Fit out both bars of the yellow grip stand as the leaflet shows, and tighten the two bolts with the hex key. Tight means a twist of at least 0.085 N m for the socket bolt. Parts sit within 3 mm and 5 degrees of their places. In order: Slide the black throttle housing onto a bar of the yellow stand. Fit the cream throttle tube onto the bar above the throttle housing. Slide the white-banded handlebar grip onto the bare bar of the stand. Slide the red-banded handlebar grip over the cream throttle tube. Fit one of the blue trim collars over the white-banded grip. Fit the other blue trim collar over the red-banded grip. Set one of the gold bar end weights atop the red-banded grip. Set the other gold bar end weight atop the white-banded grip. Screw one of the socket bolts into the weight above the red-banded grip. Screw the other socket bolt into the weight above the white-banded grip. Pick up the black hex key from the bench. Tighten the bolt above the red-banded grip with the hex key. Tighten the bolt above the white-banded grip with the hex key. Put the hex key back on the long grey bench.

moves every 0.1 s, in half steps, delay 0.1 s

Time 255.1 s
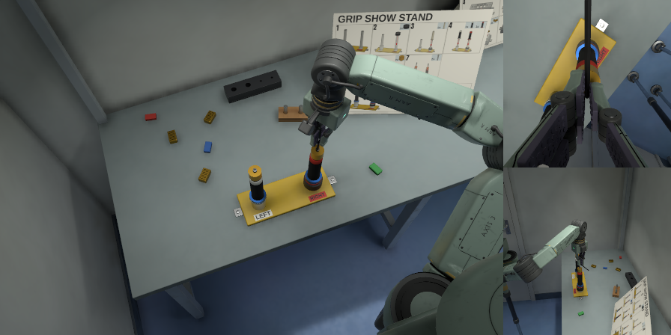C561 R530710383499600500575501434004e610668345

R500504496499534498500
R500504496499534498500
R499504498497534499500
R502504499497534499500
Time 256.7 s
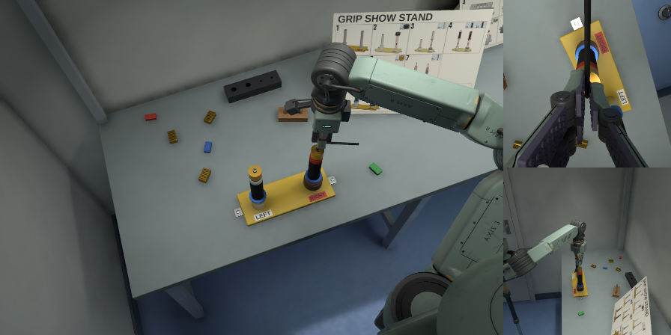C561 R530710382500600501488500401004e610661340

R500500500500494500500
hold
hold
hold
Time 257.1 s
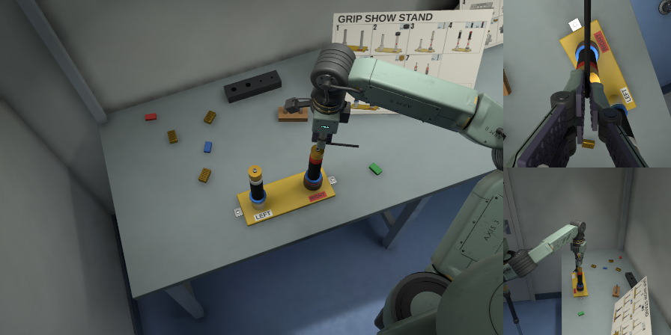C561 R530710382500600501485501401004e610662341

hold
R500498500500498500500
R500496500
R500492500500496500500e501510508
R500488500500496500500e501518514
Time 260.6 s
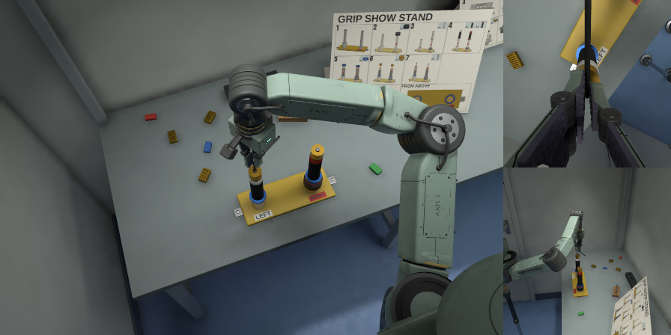C561 R492709370500600500575500434004e577676363

R499506496500522500500
R499506498500530500500
R498506501500534500500
R499506503499534498500
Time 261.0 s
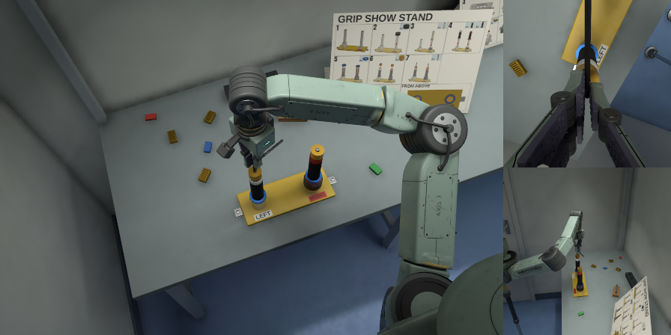C561 R492709370500600500564500423004e578675362

R501506504499534498500
R505506502500536500500
R506504500500536500500
R506504498500536500500
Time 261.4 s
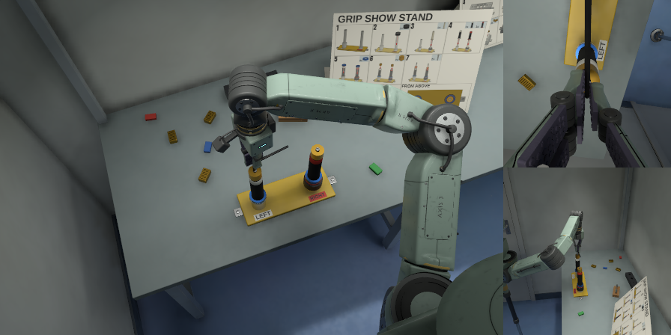C561 R492709370500600499544500410004e578672361

R501504497499534498500
R499506496499534498500
R499504496499534498500
R499504496500534500500
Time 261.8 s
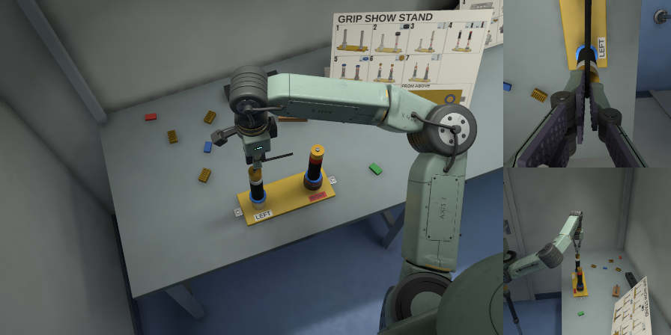C561 R492709370500600500520500402004e579669359

R497504499500534500500
R499504498500534500500
R499504498500534500500
R499504498500534500500
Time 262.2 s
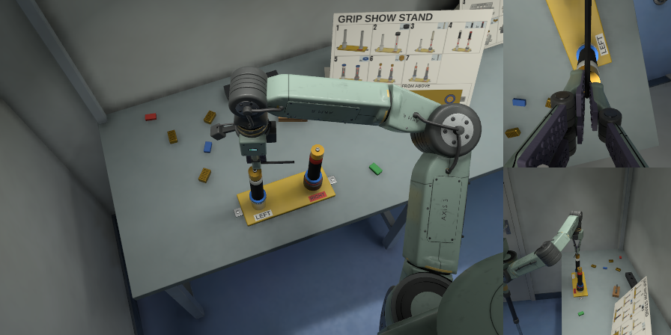C561 R492710369500600500496500400004e580667357

R499502498498534501500
R499504496498536501500
R499504496500534500500
R499502496500534500500
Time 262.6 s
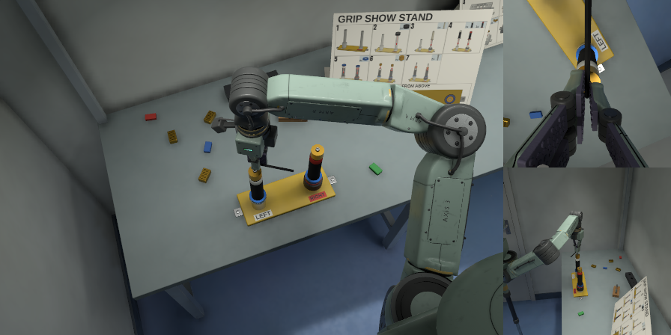C561 R492710369500600499472500404004e580664355

R499500496500534500500
R499500496500534500500
R499502496500534500500
R499504498498534501500
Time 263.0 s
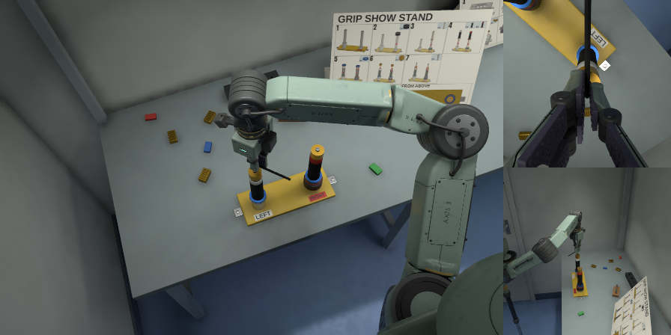C561 R492710369501600500450501414004e580662354

R499504498498534501500
R499504498498530501500
R499504498500522500500
R500500500500494500500
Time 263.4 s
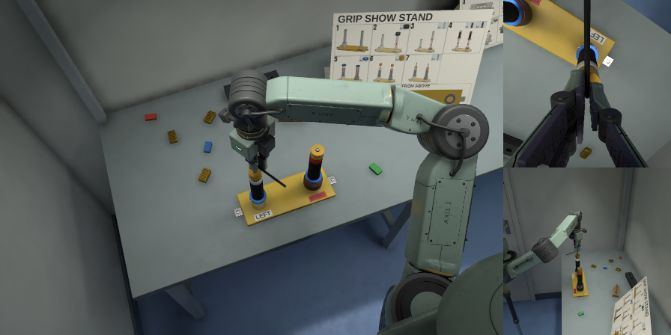C561 R492710368500600500433500426004e580662354

hold
hold
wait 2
R500498500500498500500
R500496500
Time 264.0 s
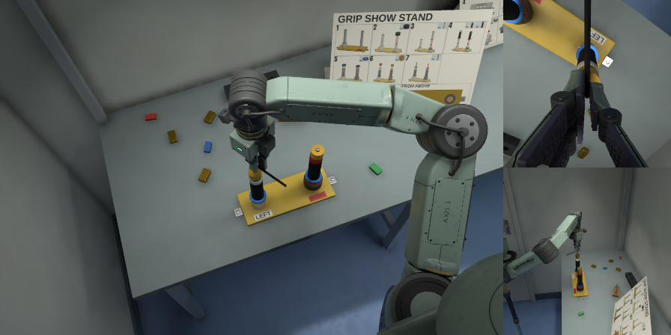C561 R492710368500600500436500423004e580663355

R500490500500496500500e497510508
R499482503500494500500e494518513
R493476509501490502500e486524520
R483472522503484503500e474534527
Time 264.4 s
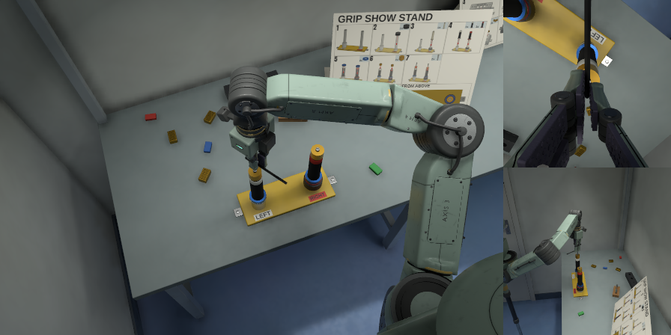C561 R492708369500600500439500421004e580664356

R459484548505468507500e458550536
R435502577507450512500
R421516595507438517500
R415520602508434520500
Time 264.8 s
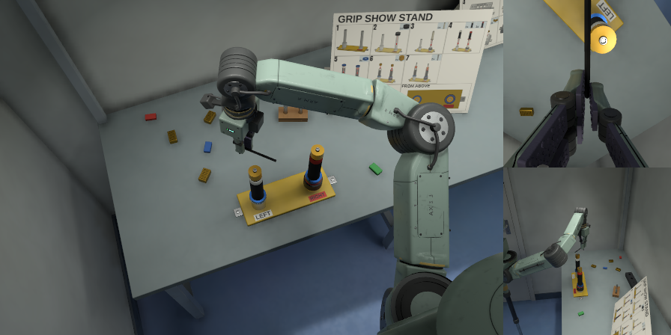C561 R482705380494600502461499408004e572673362

R410524606504430522500
R412524605504430522500e414540510
R424522592504440520500e412526500
R437516574502450516500
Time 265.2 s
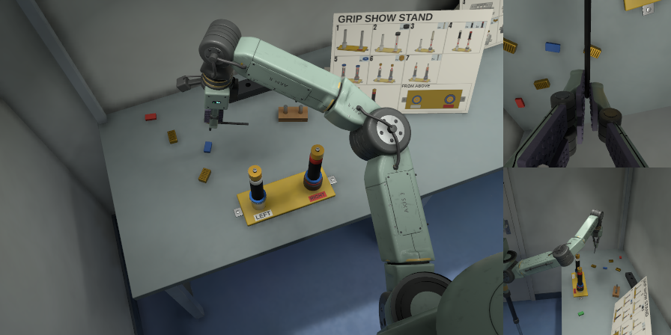C561 R465710401479598496510498400004e555683366

R446512564501458514500
R456510552500466511500
R468510540501476508500
R481504522502484506500
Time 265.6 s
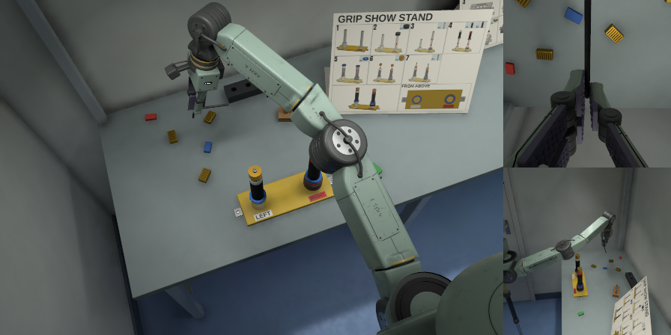C561 R455713413473595488537499407004e534686362

R491500510
hold
R501498502500500500500
R501500502
